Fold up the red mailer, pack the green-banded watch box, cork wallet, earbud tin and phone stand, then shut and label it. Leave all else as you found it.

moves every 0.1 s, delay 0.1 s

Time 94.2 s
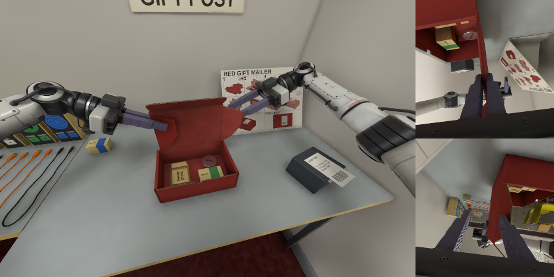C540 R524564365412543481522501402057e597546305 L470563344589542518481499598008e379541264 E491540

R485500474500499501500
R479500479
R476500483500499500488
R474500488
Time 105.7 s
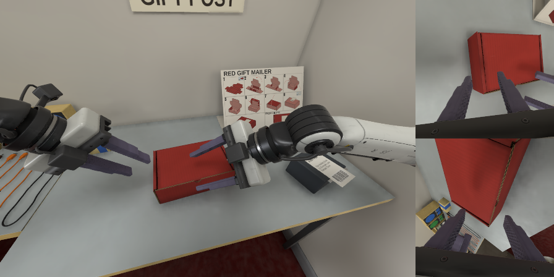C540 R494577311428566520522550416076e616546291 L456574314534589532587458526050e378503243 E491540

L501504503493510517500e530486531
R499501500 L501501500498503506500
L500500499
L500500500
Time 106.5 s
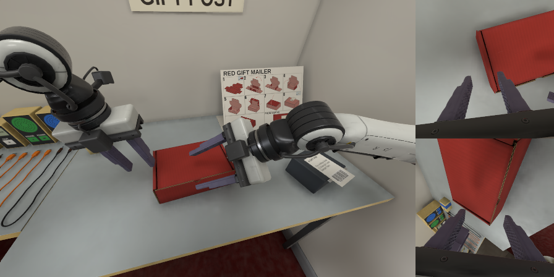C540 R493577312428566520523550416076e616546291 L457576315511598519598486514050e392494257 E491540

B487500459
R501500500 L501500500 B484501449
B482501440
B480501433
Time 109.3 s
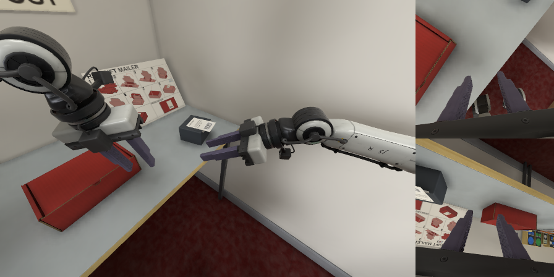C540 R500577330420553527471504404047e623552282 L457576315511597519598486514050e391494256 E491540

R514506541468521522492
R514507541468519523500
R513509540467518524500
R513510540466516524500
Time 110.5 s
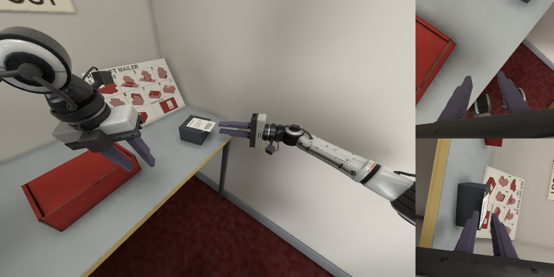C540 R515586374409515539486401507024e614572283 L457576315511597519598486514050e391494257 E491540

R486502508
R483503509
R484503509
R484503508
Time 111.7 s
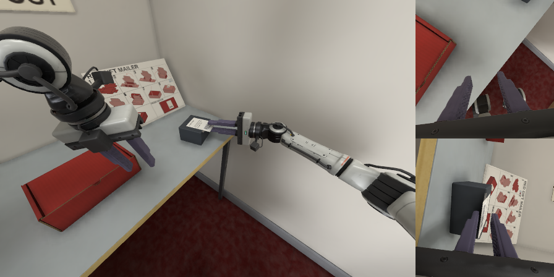C540 R504588380409515539486401506024e605574291 L457576315511597519598486514050e391494257 E491540

hold
hold
R500499500
R500491500
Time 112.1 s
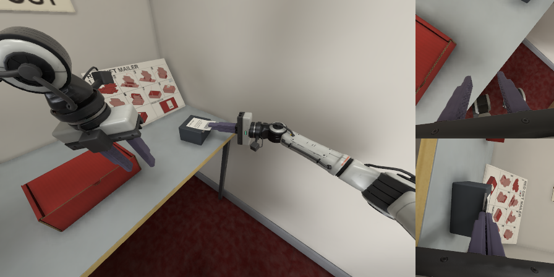C540 R504588380409515539486401506000e605574291 L457576315511597519598486514050e391494257 E491540

R501482500
R504475498
R507470497
R510466496
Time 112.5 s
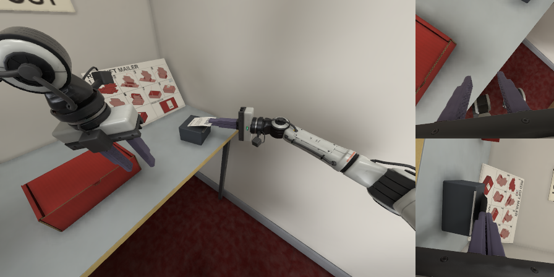C540 R504581380409515539486401506000e607570291 L457576315511597519598486514050e391494256 E491540

R511466495
R507478497
R502493499500499500500
hold
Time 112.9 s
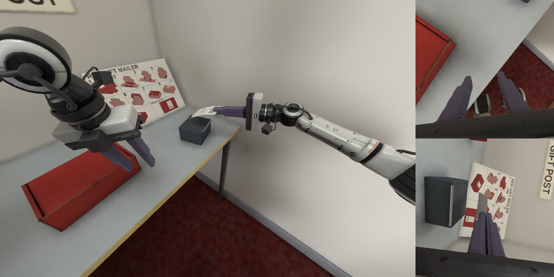C540 R508568378409516539486401506000e612562290 L457576315511597519598486514050e391494257 E491540

R500500500
R497500497 L498499501500499500497
R484501485500501500500 L490495508499496500500
R470502471500502500500 L482491516497493500500
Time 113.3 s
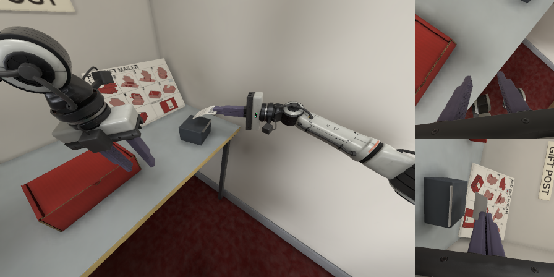C540 R508568378409515538486401506000e612562290 L457576315511598519598486514050e391494256 E491540

R463501463500503500500 L477490519497492500500
R464500463 L477491518497491500500
R472499470500501500500 L481492514498492500496
R479499477500501500500 L486494510499495500494
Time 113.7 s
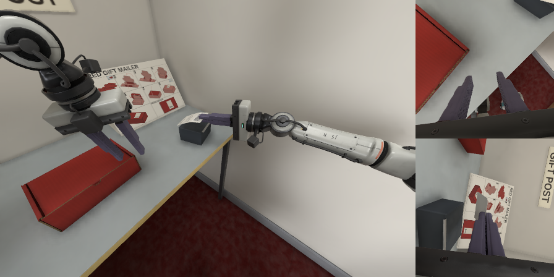C540 R493569363410515541486401507000e614555291 L447571323509598516595487527047e391495257 E491540

R482499479500501500500 L487495508499496500500
R481500479 L486495509498495500497
R474500474500501500500 L481494511498493500500
R467499467499502500500 L476493513498491500497
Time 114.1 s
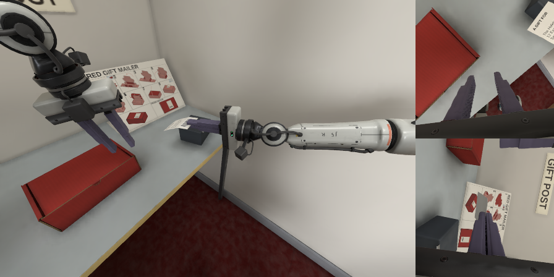C540 R484568353411515543487401506000e611536296 L441569327509599514593487534038e391495257 E491540

R463500465500503499500 L471493512497490501500
R462501466500503499500 L471494511497490501497
R460501468500503499500 L471495509497489501500
R458501470500503499500e444486516 L469496507497489501500
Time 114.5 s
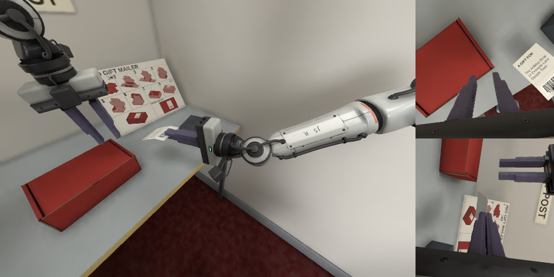C540 R470568340412515546487401507000e593522305 L431566332507599511588489546032e391496258 E491540

R456502473500502500500e442493513 L468498504497489501500
R454503476500502500500e441499509 L468500501497488501500
R452504479500502500500e439502504 L470502498497488501500
R451506483500503500500e440506500 L470505495497488501497
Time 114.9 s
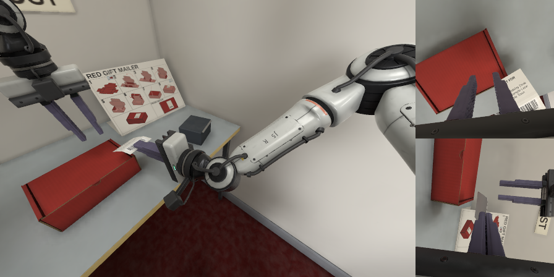C540 R448569326415516549486401507000e568519311 L415565334504600507577493563032e390497258 E491540

R450508487e443511496 L471508492497488501500
R450509490499502501500e448513493 L472510488497489502500
R450510494500502501500e451516490 L474511486497490502500
R453510497500502500500e457516488 L478512485498491501500
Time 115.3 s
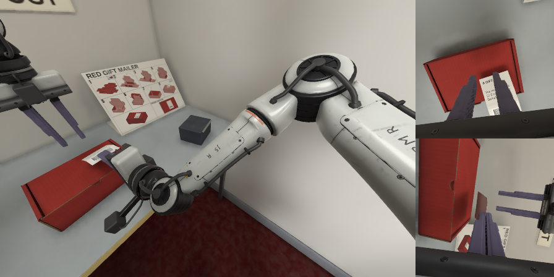C540 R429572321416516552486401508000e542523310 L404567331502600503566496575032e387499255 E491540

R471506499 L487508491499494501500
L497502497
R501500501
hold
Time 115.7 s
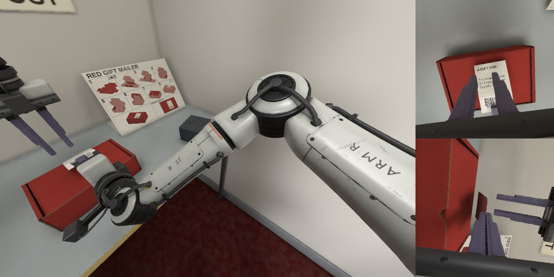C540 R413575320418516554487401509000e530527306 L396571327500600500557499582029e384500252 E491540

hold
R500500500
hold
hold
R501505501500502500500 L502508503
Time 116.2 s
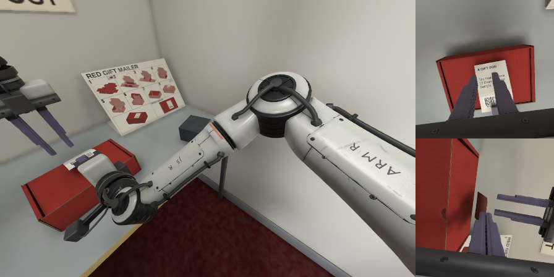C540 R413575320417516554487401509000e530527306 L396571327500600500557500582029e384500252 E491540

R503511502500503500500e497517501 L504516506
R503514502500503500500e502523503 L505519507e500508509
R503514501 L505517507
R502514499 L505517506500499500500
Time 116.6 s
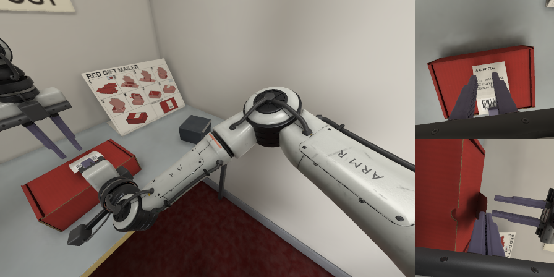C540 R414579320419516557487401509000e530533307 L398577329500600500557500582029e384502255 E491540

R502513498 L505517506
R502508498 L503516504
R501503499 L501514502
L500513500
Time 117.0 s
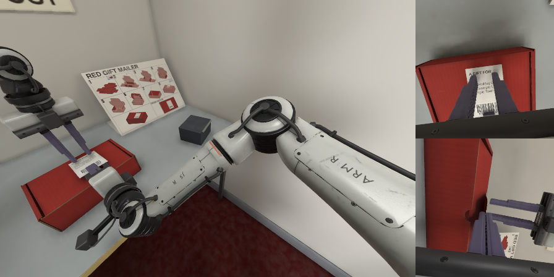C540 R415584320419516557487401509000e530538307 L400584331500600500557500582029e385504258 E491540

R500500500500500500510 L500512500
R500499500500500500507 L500507500
R500499500500500500510
R500498500
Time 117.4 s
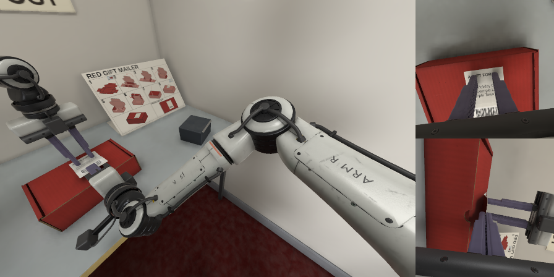C540 R415584320420516557487401509000e530538307 L400588331500600500557500582029e385505259 E491540

R501498500
R505499497
R509500494
R511500493
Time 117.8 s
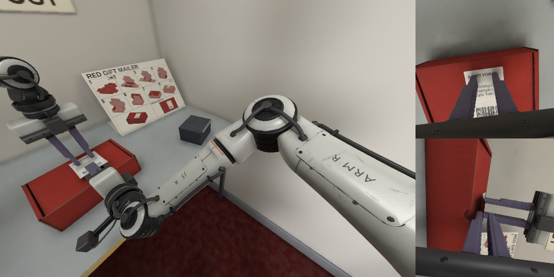C540 R416583319419516557487401509010e530537308 L400588331500600500557500582029e385505259 E491540

R513499492500500500513
R518494488e510491504
R524489486500500500514e514488505
R528488493e520487506
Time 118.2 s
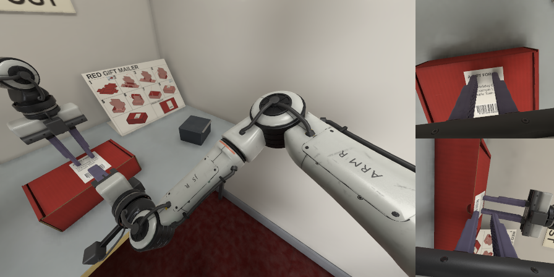C540 R424582314419516557487401509033e534536309 L400589331500600500557500582029e385506259 E491540

R528488503500500500511e524487506 L499502500
R526490514e530487507 L499496500
R524491522500500500512e533488506 L502490498
R524491525e534488504 L516492490
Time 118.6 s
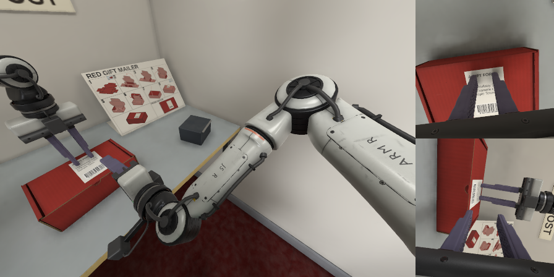C540 R436577316419516557487401509058e545530311 L400587331500600500557500582029e385505259 E491540

R522492523e530490502 L527499482
R514496514 L519504487
L506506496
L500508500
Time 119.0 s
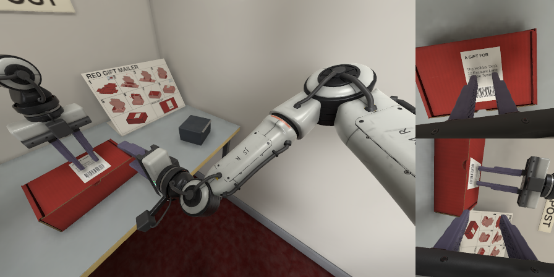C540 R444574324419515557487401509060e557526313 L407587326500600500557500582029e384503256 E491540

R499500500 L500507500
L500504500
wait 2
L500502500
L500496500
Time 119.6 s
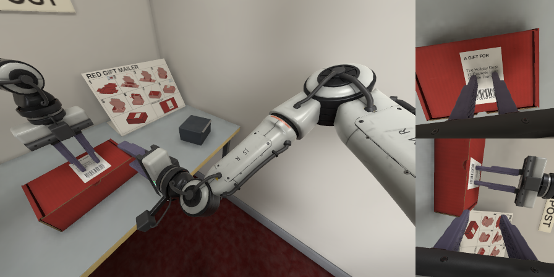C540 R444574324419515557487401509060e557526313 L407589326500600500557500582029e384503257 E491540

L503490498
L515492490
L526499482
L519504487
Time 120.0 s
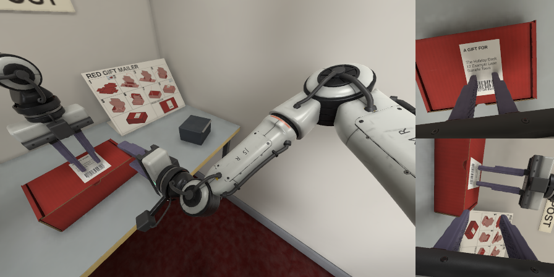C540 R444574324419516557487401509060e557526313 L410586324500600500557500582029e384502255 E491540

L507506496
L501508500
L500508500
hold
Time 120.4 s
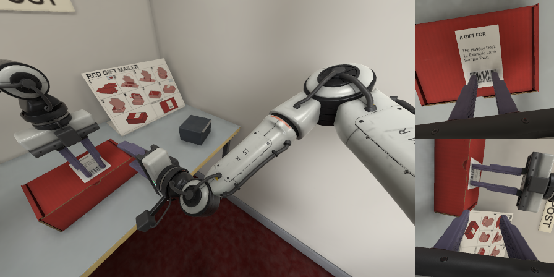C540 R444574324419516557487401509060e557526313 L415589320500600500557500582029e385501255 E491540

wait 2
L500502500
L500494499
L500482498500500500504
L498467491501500499500e495494484
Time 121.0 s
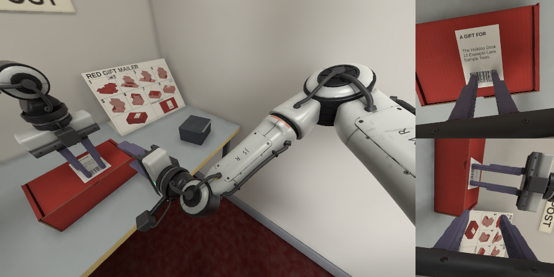C540 R444574324419516557487401509060e557526313 L415588320500600500557500582029e385501254 E491540

L495460480501500499513e489495472
L486471466502500499500
L477486455502500498522
L472494451502500497500
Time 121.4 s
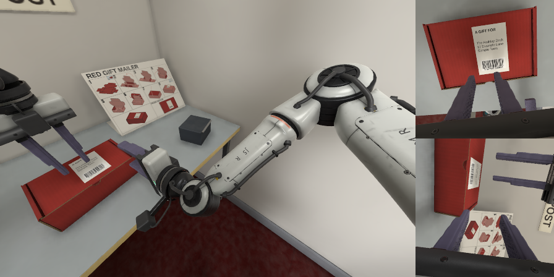C540 R444574324419515557487401509060e557526313 L412574312501600503557497582042e379499242 E491540

L472496450503500498509
L473496450502500498500
L475497454502500498500
L484500472
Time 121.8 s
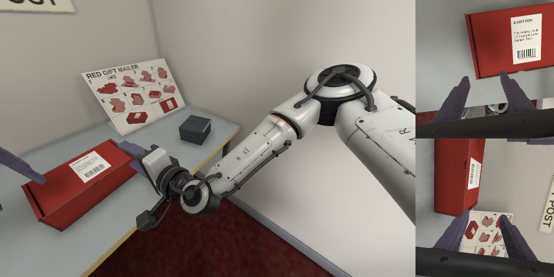C540 R444574324419515557487401509060e557526313 L400571290506599508556490582060e367520217 E491540

hold
hold
L500500499
hold
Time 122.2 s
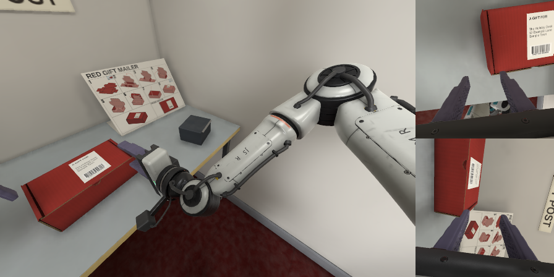C540 R444574324419516557487401509060e557526313 L396571283506599509556489582060e365534213 E491540

hold
hold
hold
hold
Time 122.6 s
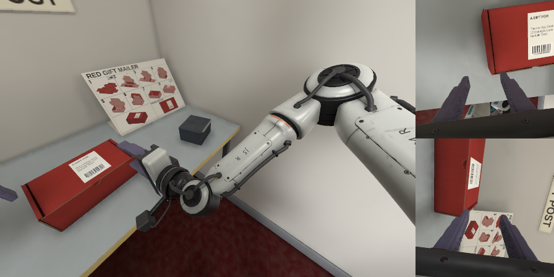C540 R444574324419516557487401509060e557526313 L396571283506599509556489582060e365533213 E491540

hold
hold
hold
hold
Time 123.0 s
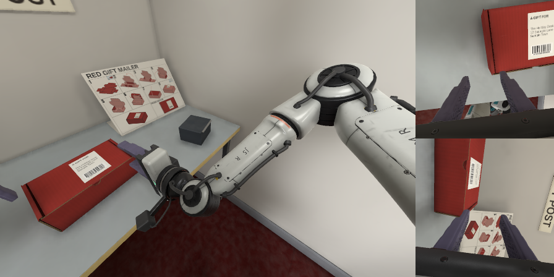C540 R444574324419516557487401509060e557526313 L396571283506599509556489582060e365533213 E491540

done
